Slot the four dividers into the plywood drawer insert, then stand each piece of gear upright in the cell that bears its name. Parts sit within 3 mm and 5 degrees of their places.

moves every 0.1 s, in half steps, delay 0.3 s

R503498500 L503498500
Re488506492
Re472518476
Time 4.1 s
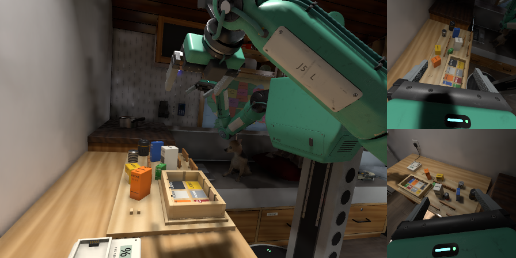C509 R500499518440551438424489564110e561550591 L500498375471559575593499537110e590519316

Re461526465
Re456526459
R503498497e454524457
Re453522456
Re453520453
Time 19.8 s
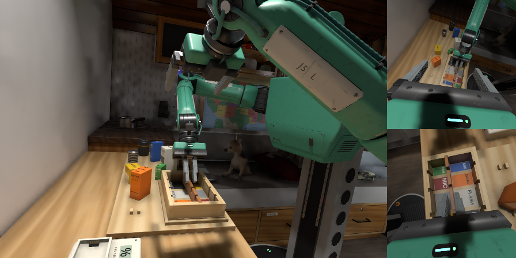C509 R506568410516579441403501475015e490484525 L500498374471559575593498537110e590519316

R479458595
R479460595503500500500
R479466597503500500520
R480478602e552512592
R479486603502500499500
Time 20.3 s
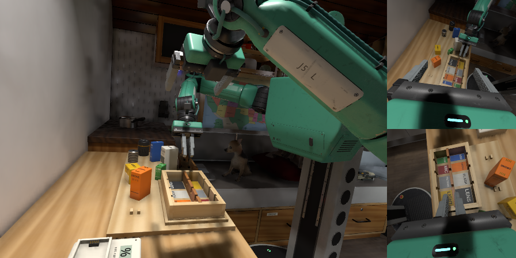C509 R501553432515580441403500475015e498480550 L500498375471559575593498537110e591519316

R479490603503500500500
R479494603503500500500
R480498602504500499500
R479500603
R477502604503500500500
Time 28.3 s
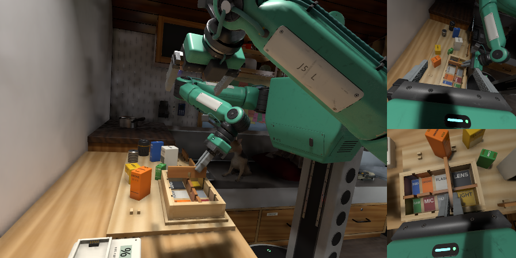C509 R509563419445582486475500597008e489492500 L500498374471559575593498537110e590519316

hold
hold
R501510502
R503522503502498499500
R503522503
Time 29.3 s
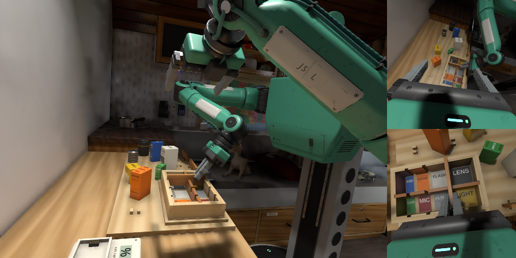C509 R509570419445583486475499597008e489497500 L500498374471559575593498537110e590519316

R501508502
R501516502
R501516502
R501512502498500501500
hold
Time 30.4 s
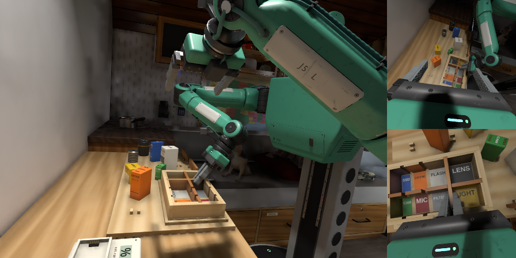C509 R509574419445582486475500597008e489499499 L500498374471559575593498537110e590519316

R501484502e498484501
R503458503
R495434509500498500500
R481420524498494501500
R465422542498492501500e500446578 L504506517
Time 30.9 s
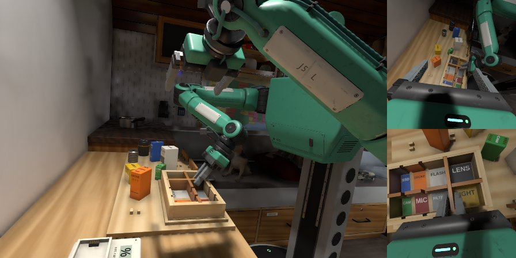C509 R509573419445582486475500597015e489498499 L500498374471559575593498537110e590519316

R452434555500488503500e503452601 L504522543496502498500
R444442564498484504500e511466620 L508540566493504498500
R443448565498484504500e520474621 L509550583490504498500
R443448565498484504500e528478622 L512554594489504496500
R443450565498484504500e535488624 L512556596490504498500
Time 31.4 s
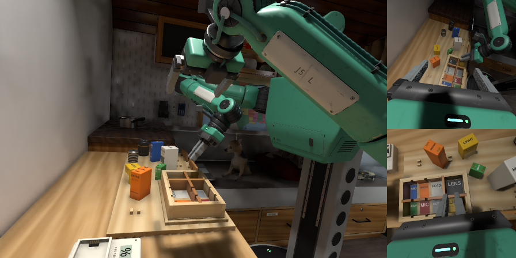C509 R502554427445582482469500595015e489485516 L501500378472560575593498537110e590520317

R441450567498484504540e543494618 L512556594490504498460
R443452565498484504540e547500611 L511556592490504498460
R443452565497484505540e554502606 L511556592490504498460
R443452565497484505522 L514556592492504496460
R443450565498484504500 L514556592492504496473
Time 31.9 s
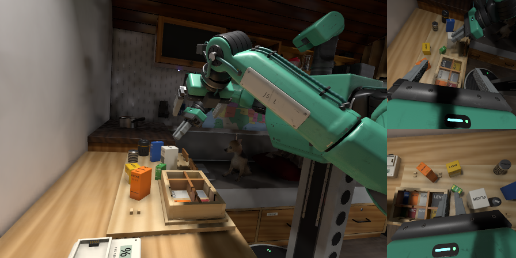C509 R486540445446579472454500589016e498480550 L503516403476567570594499533102e585526322

R444450564498484504500 L511556592490506498500
R443450565498484504500 L511556592490506498500
R443450565498484504500 L513556591490504498500
R447452564498484504500 L514554589490504498500
R446450563497484505500 L513554591490504498500
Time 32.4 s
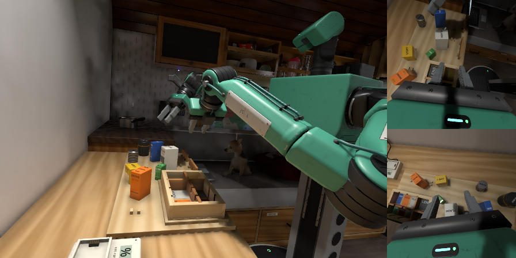C509 R470528463448576461441501580060e514483576 L506532429481574565596499529035e575531333

R444450564497482505500 L512552584490504498500
R444450564498482504500e524500519 L510544569492502499500
R452456558498486504500 L508528545494502499500
R461460547498488504500 L505510519
R476474530498492501500
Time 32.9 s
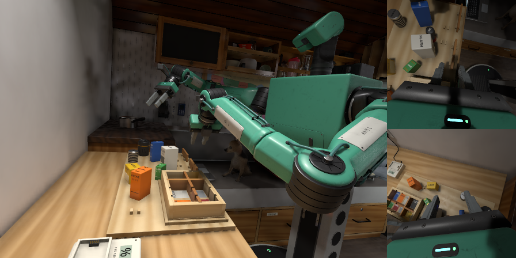C509 R453514482453573451428501570060e525488588 L509548454486580558597499525035e565535349

R489486512
hold
R504498499501500502500
hold
hold
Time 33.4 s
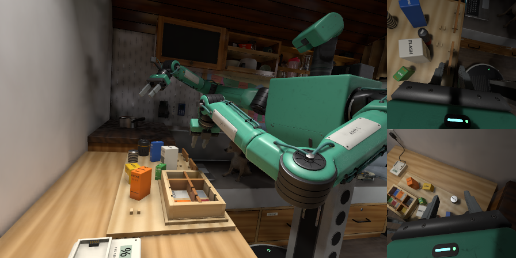C509 R443506493457572445422501563060e528488590 L510552460487582556597500524035e562536353

hold
R505498496 L503496497
hold
L504498499
hold
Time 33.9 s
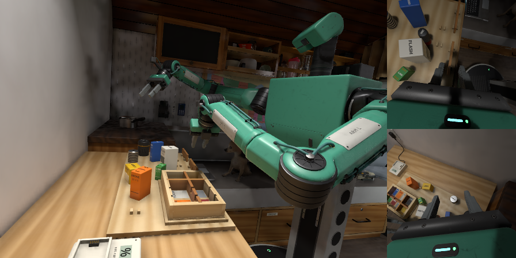C509 R444506493456572445422500563060e528488590 L510551460487582556597500524035e562536354

hold
R525512492503490497500 L509496470501492502500
R548530486506480495500 L514492439501484502500e535502448
R566542479511474494500 L518490415504480502500e552512437
R577550478512470493500 L522490404504476502500e571564460
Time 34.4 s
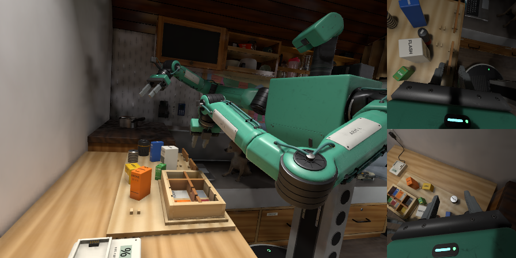C509 R444507492457572445422500562060e528488590 L511551459486582556597500525035e562536353

R582556477512466493500 L524492397504474502500e582608492
R582554479513466494475 L523494396503472500500e580606506
R580554481515466496500 L523494393503472500500e576586505
R579554479513466497500 L523492396503474500525e571566501
R579556479513466497500 L523494393501474502500e568550498
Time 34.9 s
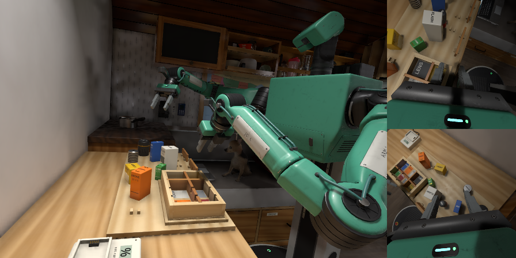C509 R464521487477580444408501538060e530490592 L515549434473579554589500545035e579549342

R580554481515468496500 L522492394503472503500e565540493
R580554481516468497500 L522492394503472503500e562532488
R577554480514466499500 L524492394503474503500e559522487
R578554482514466501500 L524490394503474503500e558516486
R577554483514468501500 L523490393501472502500e556510483
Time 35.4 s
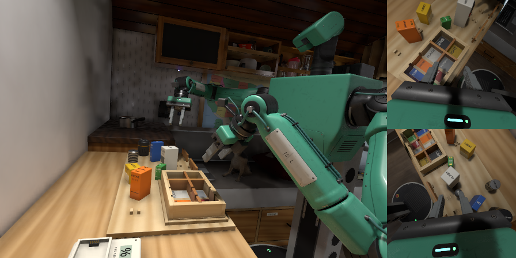C509 R485536482497587451400501507035e529491592 L521547405458577548574500567060e599566341

R565550485511472501500 L523490393501472502500e556506480
R551540486508478501500 L523492393503474503500e556502480
R531524493506488501500 L523492393501474504500e557500479
L523490393501472504500e555496478
L524490394501472504500
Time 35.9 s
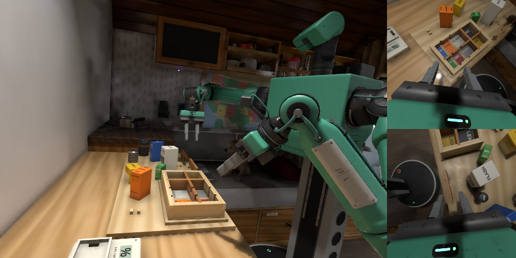C509 R504551477509592463402501478035e524491587 L527545376445575537555499583060e616570336

R501498502500500500500 L524490394501474504500
L523492393500474503500
L523490396500474503500
L522492410500476503500
L518494431500482503500
